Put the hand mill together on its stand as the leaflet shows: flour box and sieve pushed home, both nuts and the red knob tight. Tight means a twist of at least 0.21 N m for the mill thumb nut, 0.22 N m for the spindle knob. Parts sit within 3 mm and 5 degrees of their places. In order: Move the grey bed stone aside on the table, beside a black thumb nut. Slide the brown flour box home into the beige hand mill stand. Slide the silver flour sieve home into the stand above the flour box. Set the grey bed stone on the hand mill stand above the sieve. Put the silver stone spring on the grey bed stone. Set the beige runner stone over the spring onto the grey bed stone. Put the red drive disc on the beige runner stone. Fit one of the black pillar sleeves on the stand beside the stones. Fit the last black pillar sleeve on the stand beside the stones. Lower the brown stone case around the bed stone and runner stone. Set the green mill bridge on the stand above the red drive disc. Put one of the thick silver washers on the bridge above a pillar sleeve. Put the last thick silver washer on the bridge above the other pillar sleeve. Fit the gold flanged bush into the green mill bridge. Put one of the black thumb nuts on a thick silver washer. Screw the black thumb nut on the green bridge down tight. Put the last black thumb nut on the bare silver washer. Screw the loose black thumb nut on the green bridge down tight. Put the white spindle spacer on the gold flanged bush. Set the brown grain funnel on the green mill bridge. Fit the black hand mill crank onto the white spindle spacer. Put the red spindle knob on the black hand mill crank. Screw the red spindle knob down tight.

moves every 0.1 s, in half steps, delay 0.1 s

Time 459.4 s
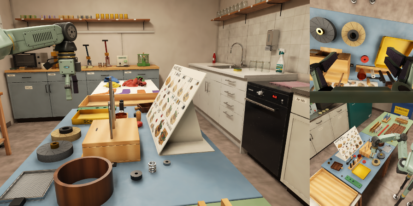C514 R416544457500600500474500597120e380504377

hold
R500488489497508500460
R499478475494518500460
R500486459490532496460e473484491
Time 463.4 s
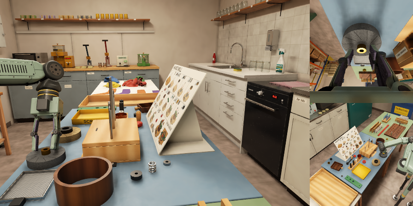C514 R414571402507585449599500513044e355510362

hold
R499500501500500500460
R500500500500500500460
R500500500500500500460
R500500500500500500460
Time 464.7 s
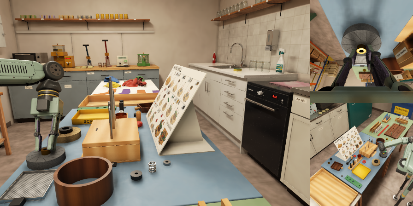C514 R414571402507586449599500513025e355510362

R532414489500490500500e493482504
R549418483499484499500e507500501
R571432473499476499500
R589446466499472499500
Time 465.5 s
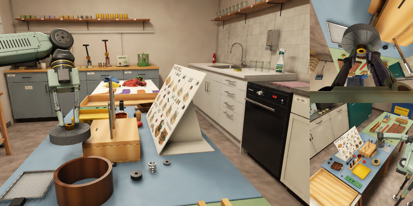C514 R442546391522586454590500543025e359509364

R617500456500458497500
R620508456500458497500
R616516458497460497500
R615522459497460497500
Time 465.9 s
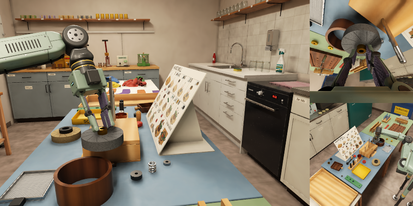C514 R467547381535586464573500568025e367515365

R610530461500462497500
R612540459500464497500
R602552464498468496500
R588560470497474497500
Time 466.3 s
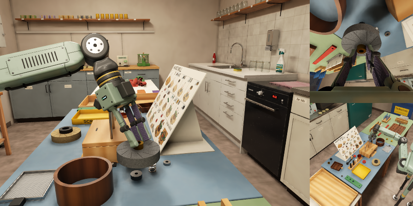C514 R491554372543586475551499586025e379523369

R559558481497482497500
R531548490500490497500
R511524497
R503504500
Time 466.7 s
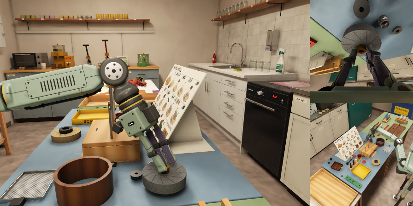C514 R505568367547586480539500592025e387531373

hold
hold
hold
hold
R499492501
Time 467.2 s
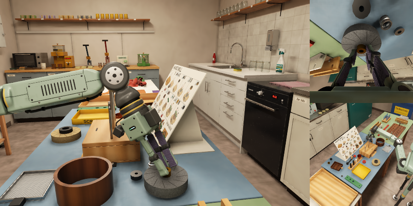C514 R505569367548586481539499592025e387532373

R499492499
hold
hold
hold
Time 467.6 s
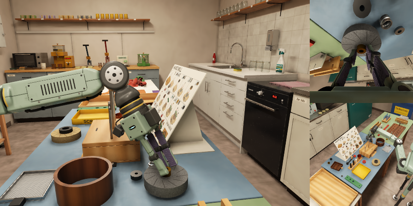C514 R505568367548586481539499592025e387531373

R499500501
R497506500
R497508500
R497506500
hold
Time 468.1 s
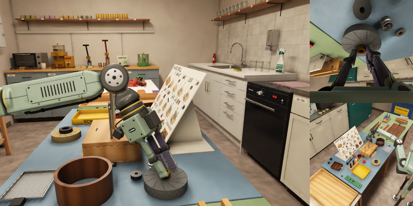C514 R505570367548586481539499592025e387532372

hold
R500500500500500500512
hold
hold
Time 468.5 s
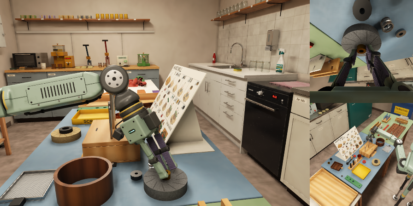C514 R505571367548586480539499592026e387532372

hold
hold
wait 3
R500502500
hold
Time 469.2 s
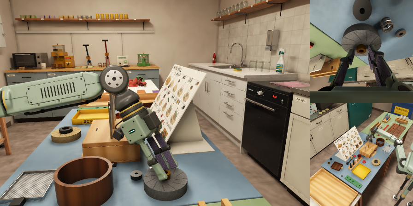C514 R505571367548586480539499592038e387532372

R500502500
hold
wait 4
R472482512e475498482
R443462523
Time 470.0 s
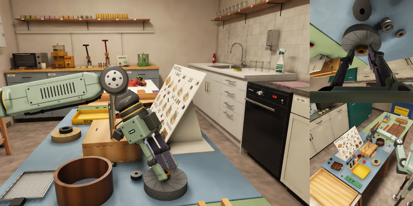C514 R505571367548586481539499592038e387533372

R430442531
R435434535500498503500
R449428543500496506500
R465424547499494507500
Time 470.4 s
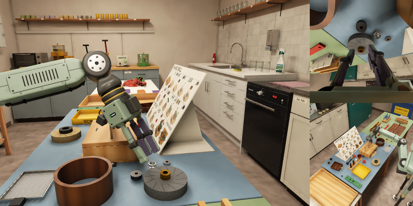C514 R492560373548585480538500592038e377528366

R481420559499492510500
R493424570499490510500
R500432579499490510500
R504446583499490510500
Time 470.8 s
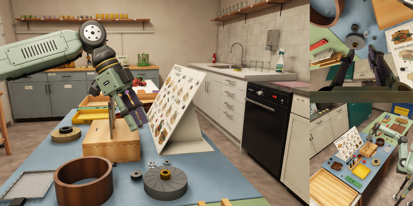C514 R487544386544588482533503594038e378517370

R505460592499490510500
R502472600498488511500
R500484609499488513500
R497494615499486513500
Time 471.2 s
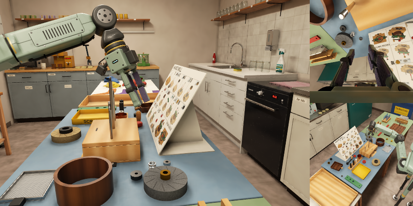C514 R488534405538591484525506597038e387510380

R493504625499484513500
R489512629499484516500e550500560
R488520631499482516500e552506565
R486526632501480517500
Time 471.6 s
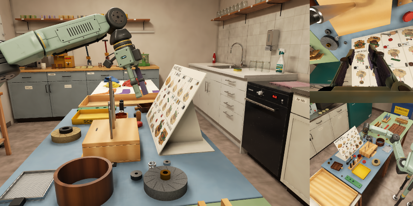C514 R486535431530594487513509599038e397507392

R485532628502482515500
R483534629502482515500
R483538627502482513500
R482540628502482513500
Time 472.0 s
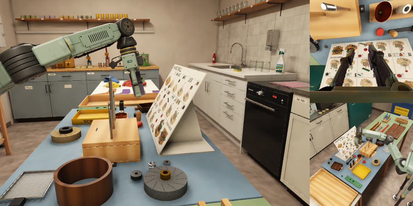C514 R483541460520597491498509600038e407509408

R482542625503482514500
R481544627503482514500
R480546624503482511500
R480546624503484511500
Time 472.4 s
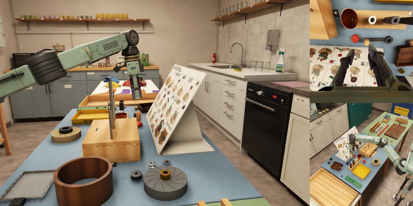C514 R479550487511599495484507598038e414514425

R482546622505486510500
R483548621505486510500
R482548622504486507500
R483544615504488507500
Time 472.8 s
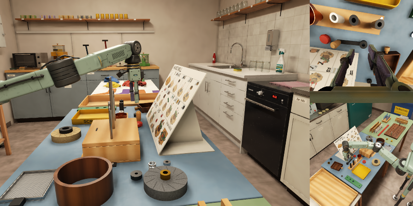C514 R475560514503600498473503596038e417520447

R486534594
R491522565
R496510534
hold
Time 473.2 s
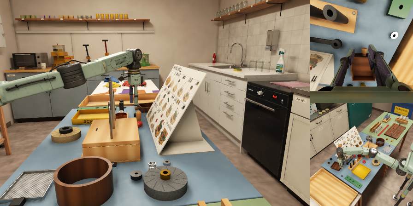C514 R472568534499600500467500595038e415524466

hold
hold
hold
R500500500
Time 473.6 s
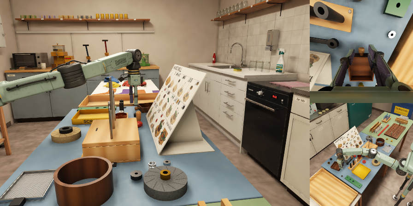C514 R472568535500600500467500595038e415524467

R500514500
R500538500
R500548500
R500540500
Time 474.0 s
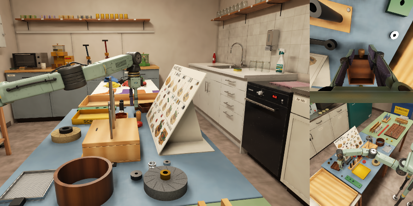C514 R472573535500600500468500595038e416526466

R499522501
hold
R500502500
hold
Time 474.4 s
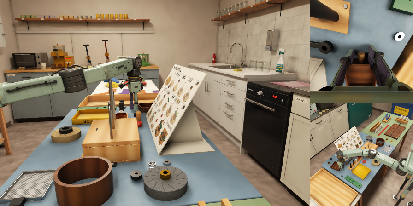C514 R472578535500600500468500595038e417529465

hold
R500500500500498500462
hold
hold
hold
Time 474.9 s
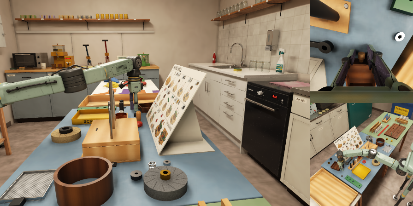C514 R472578535500600500467500594028e417529465

hold
hold
hold
hold
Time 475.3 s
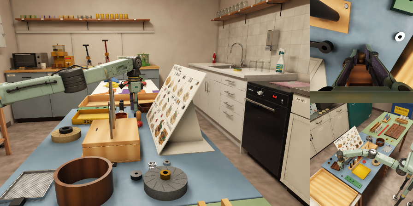C514 R472578535500600500467500594018e417529465

hold
hold
R498466496
R494432492
R484414482
